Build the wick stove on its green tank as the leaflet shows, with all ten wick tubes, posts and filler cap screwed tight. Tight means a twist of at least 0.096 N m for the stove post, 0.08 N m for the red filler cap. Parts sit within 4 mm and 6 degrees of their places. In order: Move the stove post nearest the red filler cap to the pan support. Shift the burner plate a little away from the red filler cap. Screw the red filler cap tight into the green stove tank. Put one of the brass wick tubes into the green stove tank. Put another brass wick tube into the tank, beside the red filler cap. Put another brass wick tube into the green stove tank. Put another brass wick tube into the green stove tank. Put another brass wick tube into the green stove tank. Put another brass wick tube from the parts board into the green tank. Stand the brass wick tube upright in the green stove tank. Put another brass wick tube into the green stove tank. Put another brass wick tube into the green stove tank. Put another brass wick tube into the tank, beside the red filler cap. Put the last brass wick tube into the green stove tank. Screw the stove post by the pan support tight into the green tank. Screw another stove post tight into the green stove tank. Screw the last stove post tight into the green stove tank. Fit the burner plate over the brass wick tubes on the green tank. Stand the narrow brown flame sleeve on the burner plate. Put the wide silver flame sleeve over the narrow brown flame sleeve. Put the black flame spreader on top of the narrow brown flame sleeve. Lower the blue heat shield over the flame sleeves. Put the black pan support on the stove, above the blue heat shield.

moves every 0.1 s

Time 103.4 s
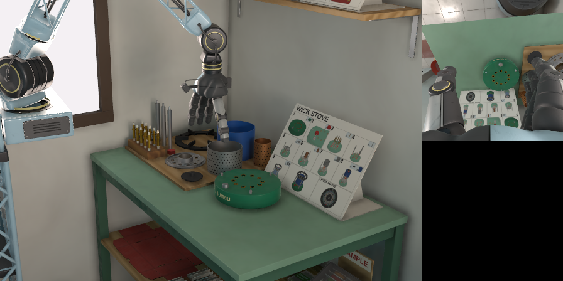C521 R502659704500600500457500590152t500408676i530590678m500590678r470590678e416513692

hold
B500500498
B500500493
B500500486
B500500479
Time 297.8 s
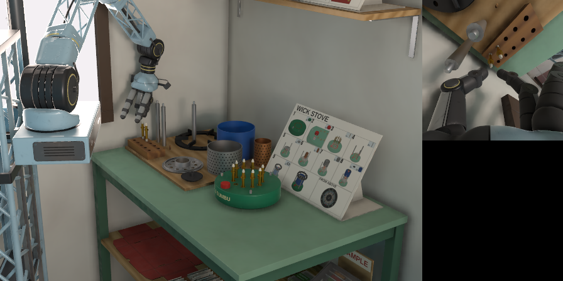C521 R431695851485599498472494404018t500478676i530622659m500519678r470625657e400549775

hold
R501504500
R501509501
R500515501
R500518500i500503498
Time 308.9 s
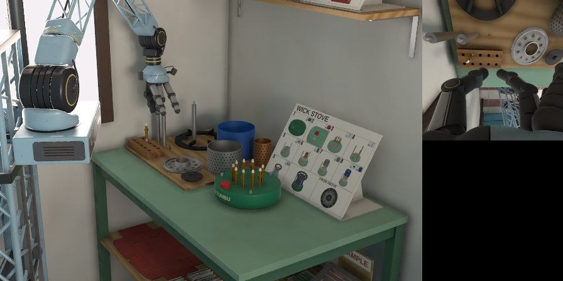C521 R447683830502600494554493416017t500479676i530625657m500519678r470624657e403534762

R476511533502488499500
R480517526502491500500
R486521519501493500500
R493522510
R497518503501499500500
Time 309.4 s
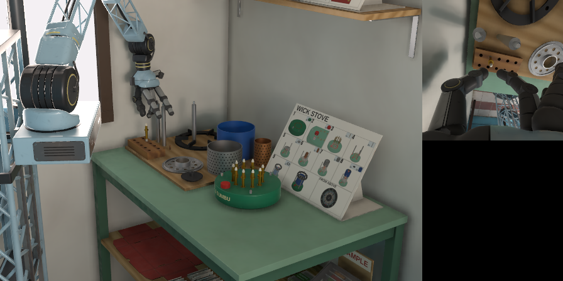C521 R436691844504600495568494427017t500479676i530625657m500519678r470624657e400543771

R499509500
R500503499
hold
hold
R501505499
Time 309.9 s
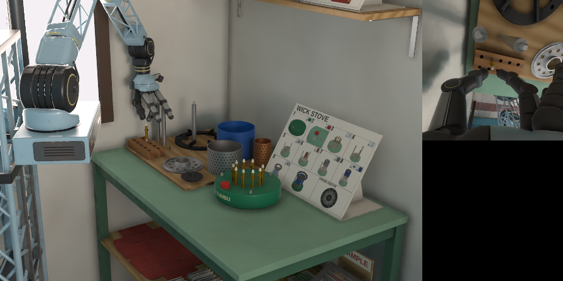C521 R435695844504600496568494427017t500479676i530625657m500519678r470624657e401544771

R501512498
R501517498
R500518499t500502500m500499500
R500516499t500505500m500496500
R500513499
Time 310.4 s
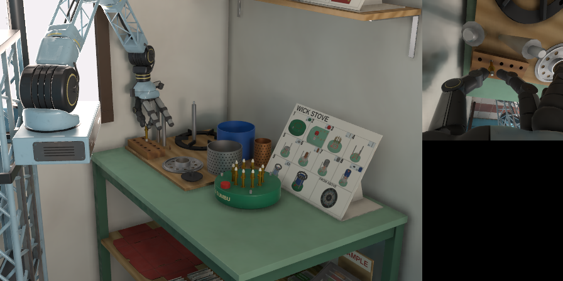C521 R435703844504600496568494427014t500480676i530625657m500518678r470624657e402549775

R500507500t500505500m500496500
Rt500501500m500499500
Rt500503499i500497502m500495498r500498502
R500498500t500506497i500493506m500490496r500493506
R501491500t500508497i500492506m500488495r500493506
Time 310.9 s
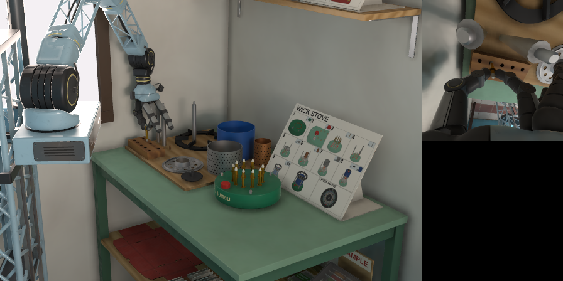C521 R435705844504600496568494427007t500484676i530623658m500514677r470624658e402550775

R501481499i500492506r500492506
R502469497500499500500i500492506r500492506
R505462494500498500500i500492505m500489496r500492506
R516466484500495500500i500492505r500492505
R528475473499491500500t500507497i500492505r500492505
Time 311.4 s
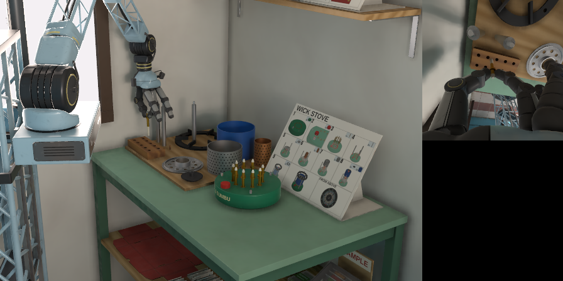C521 R439690841504600497571495430005t500485675i530609668m500513677r470610669e402540767

R536483466499489500500i500493504r500492505
R538487464500488500500i500493504r500492505
R538489463500488500500i500493504
R538489462499488500500
R539489462499488500500i500494503r500499500
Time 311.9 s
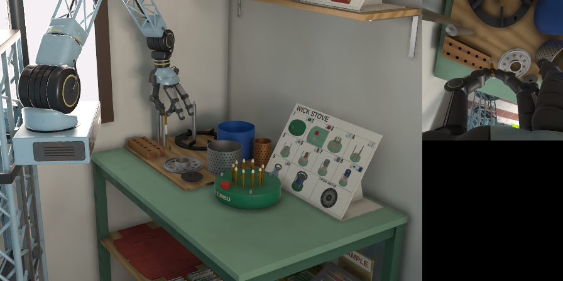C521 R459683822505600497585494448005t500485675i530599674m500513677r470600675e415530755

R539488462500488500500
R539488462500488500500r500499500
R539489462499488500500r500497501
R539489463499488500500
R539489463499488500500r500497501
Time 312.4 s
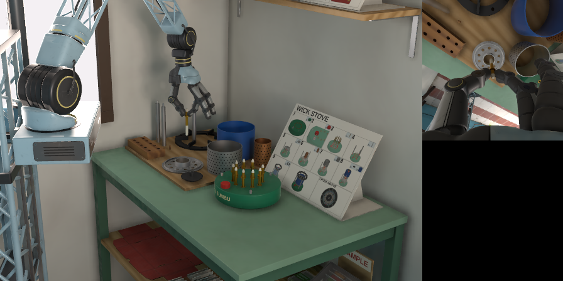C521 R481677802506600498595494469005t500485675i530595676m500513677r470597676e427523741

R539489462500488500500
R538489462500488500500
R539489463500488500500
R539488463500488500500
R539489463500488500500
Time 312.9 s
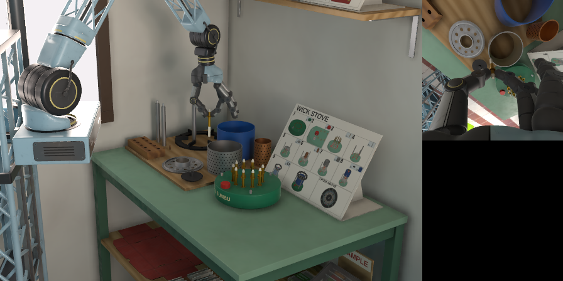C521 R500671784506600500599494489005t500485675i530595676m500513677r470595676e439519726

R539489462500488500500
R539489462500488500500
R539489462499488500500
R539491463499488500500
R539494463500488500500
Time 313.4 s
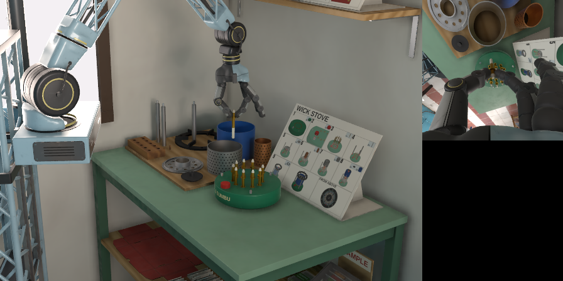C521 R523665762506600500599494515005t500485675i530595676m500513677r470595676e449518712

R538502463500489500500
R535510465500489499500
R528519473500491499500
R521524481500494500500
R514529486500496500500
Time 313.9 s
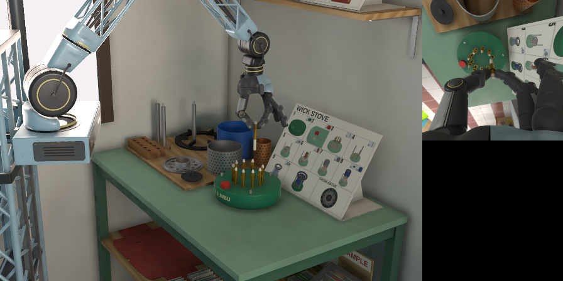C521 R540670747505600502595494532005t500485675i530595676m500513677r470595676e462524704

R510532490500497499500
R506534494500498499500
R503534497
R502529498
R501520499
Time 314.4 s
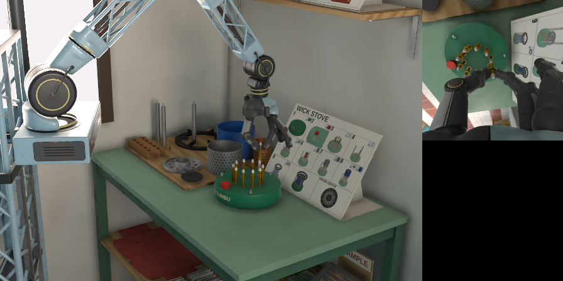C521 R544689743505600502593495536005t500485675i530595676m500513677r470595676e472534706

R499510500
hold
hold
hold
R500503500
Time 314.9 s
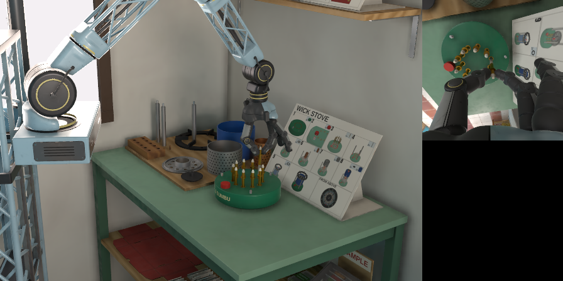C521 R544692743506600502593494536005t500485675i530595676m500513677r470595676e473535706

R501505500
R501507499
R500508499
R500511500
R500515500
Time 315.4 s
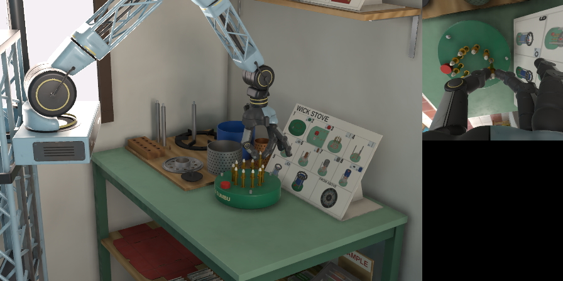C521 R544697743506600502593494536005t500485675i530595676m500513677r470595676e475538707

R500519500
R499520500t500505498m500492497
R500516500t500502499m500497499
R500511499t500499500m500501500
R500505499
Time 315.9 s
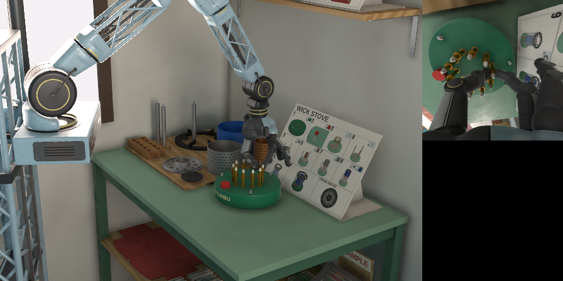C521 R544705743505600502593494536008t500484675i530595676m500515677r470595676e479543709

Rt500499500m500501500
Rt500499500
Rt500497500m500503500
Rt500496500
R500500500i500502499r500502499
R500499500i500515492r500515492
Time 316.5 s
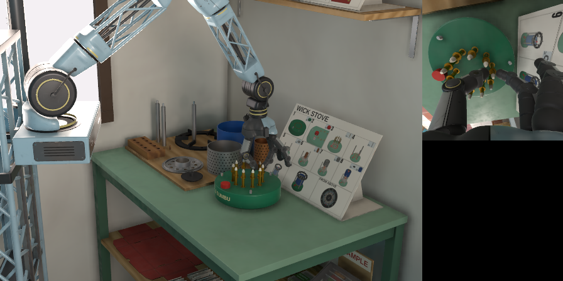C521 R544706743506600502593494536014t500480675i530595676m500518678r470595676e479543709

R500492500i500520489m500501500r500517491
R499481500500499500500t500499500i500520488r500516490
R497468505500497500500i500514490r500515489
R493461512500495500500t500498500i500510492m500502500r500513490
R487464526500491500500t500494500m500506500
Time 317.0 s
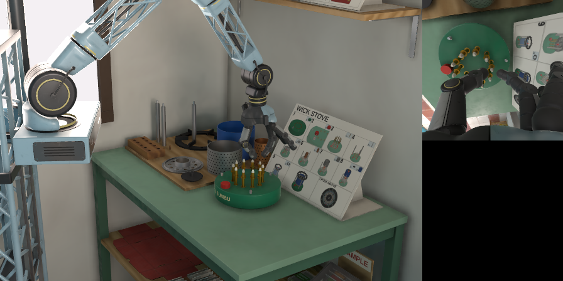C521 R543693745506600502592494540017t500479675i530620661m500519678r470620661e473536707

R481472538500487501500i500504496r500505496
R477480545500485501500i500502498
R476486547500484501500
R476489548500483500500
R476491549500483500500
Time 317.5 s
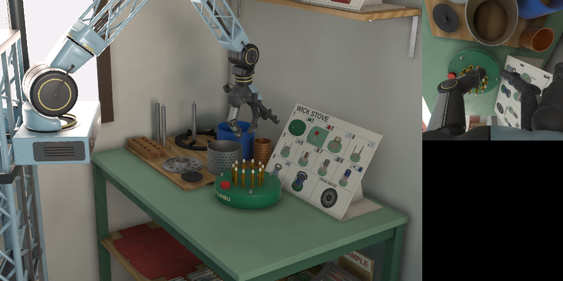C521 R531683768505600504577494564028t500473676i530624657m500524678r470625657e465531714

R475492549500483501500
R476492548500483501500
R476492548500483500500
R475492548500483500500
R475492549500483500500
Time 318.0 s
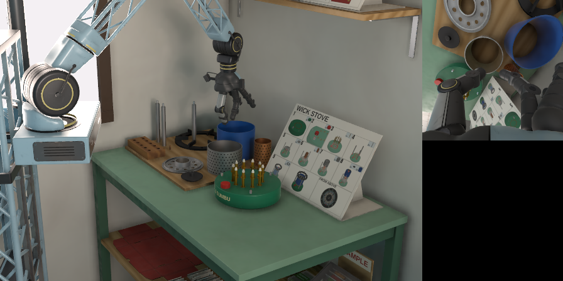C521 R517678795503600504552495585028t500473676i530624657m500524678r470625657e461532723

R476492548500483500500
R475492549500483500500
R475492548500483500500
R476493548501483500500
R476492549501483500500
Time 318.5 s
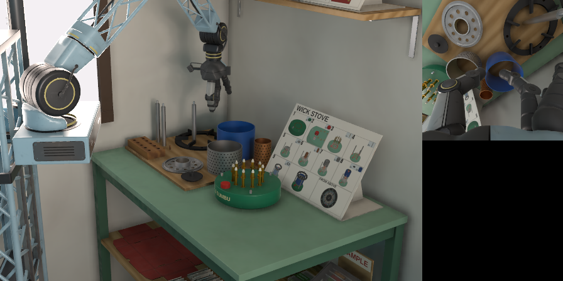C521 R503674821501600505522495597028t500473676i530624657m500524678r470625657e458537734

R476492548500484500500
R475492549500484500500
R475492548500483500500
R476493547501483500500
R478498543501485500500
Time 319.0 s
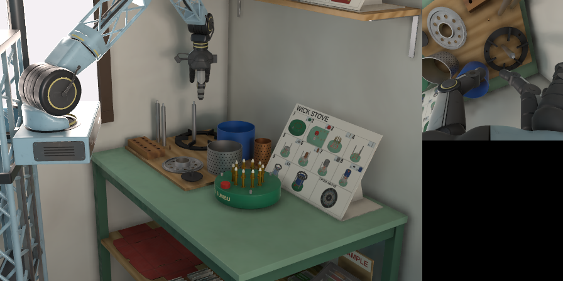C521 R489670847500600504491496599028t500473676i530624657m500524678r470625657e456547747

R481504538501487500500
R488511524500492500500
R495515510500496500500
R499511502
R500503500
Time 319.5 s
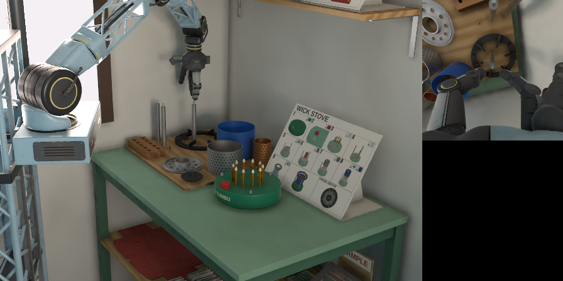C521 R484675859499600504477496597028t500473676i530624657m500524678r470625657e455555756

hold
hold
hold
hold
R500508500
R500517501
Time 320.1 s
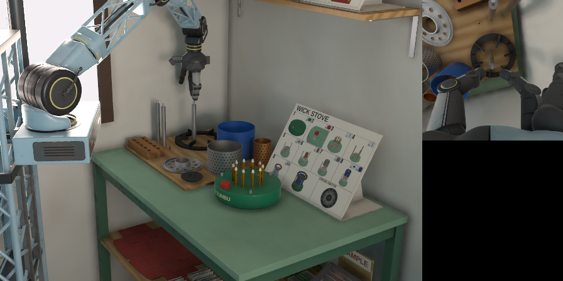C521 R484676859499600504477495597028t500473676i530624657m500524678r470625657e455556756

R501523501
R501524500t500501500m500499500
R500522499t500504500m500496500
R500519500
R500511500t500504500m500496500
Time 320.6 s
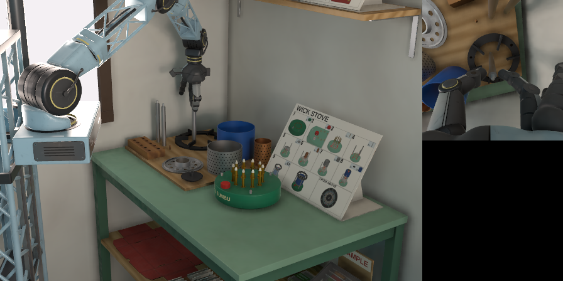C521 R484688859499600504477496597023t500476675i530624657m500522678r470625657e457562759

Rt500504500m500496500
R499499499t500504500m500496500
Rt500504500m500496500
Rt500501499
R500498500t500505498i500495504m500491497r500495504
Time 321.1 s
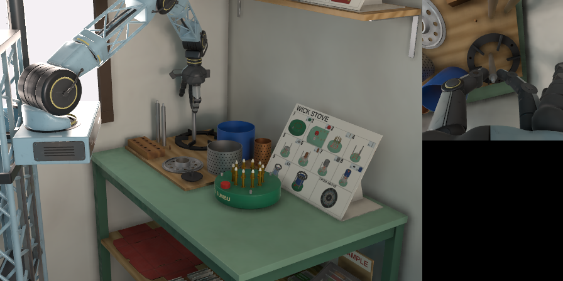C521 R484689859499600504477496597015t500480676i530624657m500518678r470625657e457562759

R500491500t500509497i500493506m500485494r500493506
R500480500t500510496i500492506m500484493r500493506
R500465498t500511496i500492506m500484493r500492506
R500454494500499500500i500492506r500492506
R501450487500497500500i500492505r500492506
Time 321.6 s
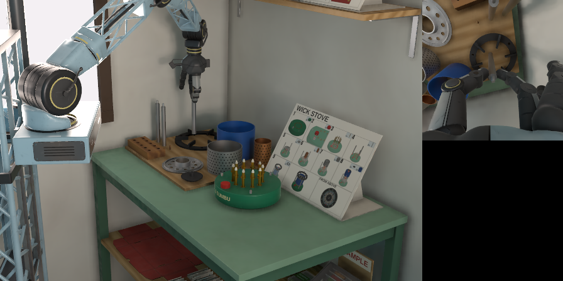C521 R484675858499600505477495597013t500480675i530613666m500516677r470614666e455555755

R502452479500494500500i500492505r500492505e500469473
R502458468500491500500i500492505r500492505e502468466
R503467458499489500500i500492505r500492505
R503479451499487501500i500492504r500492504
R504489447499485501500i500491504
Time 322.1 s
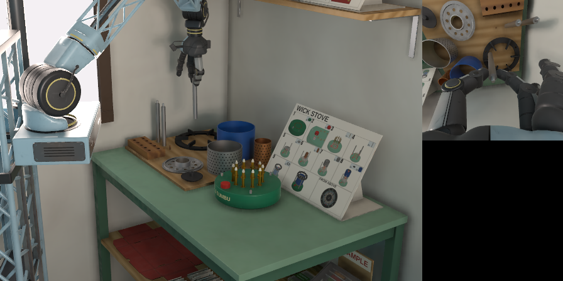C521 R485656840499600505460495591012t500480675i530601673m500516677r470602673e455537736

R505498444499485501500
R504502445499485500500i500496502r500496502
R504504445499484500500
R505504445499484501500
R508504445499485501500
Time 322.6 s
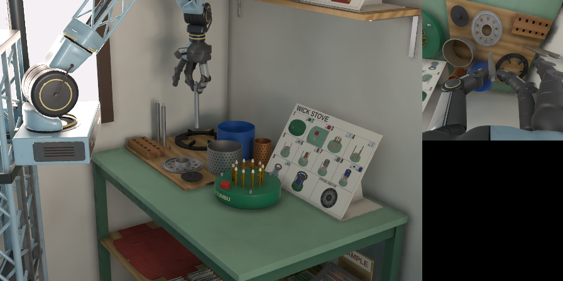C521 R488656810498600504435496576012t500480675i530595676m500516677r470596676e457525715

R512505446499484501500
R518504449500483501500
R525505451500483500500
R533504456499484500500
R537504461499484500500
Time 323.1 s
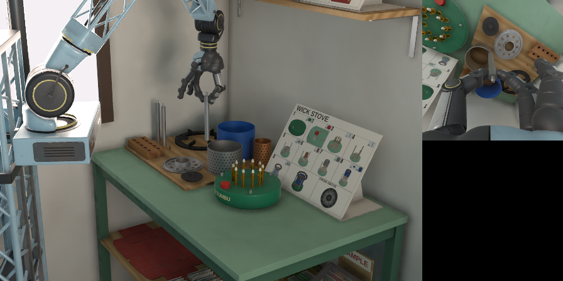C521 R500658784497600503415496552012t500480675i530594676m500516677r470595676e461522696

R542504466499484500500
R546504469499484500500
R547504472500485500500
R548505473500485500500
R548504474500485500500
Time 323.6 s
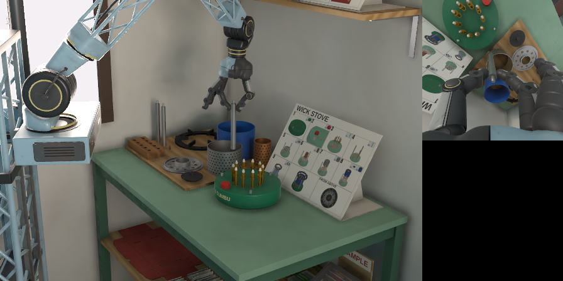C521 R524661767495600502403495524012t500480675i530594676m500516677r470595676e473530684

R548503474500485500500
R547504474500486499500
R546505474500486499500
R541509477500487499500
R533514481499490499500
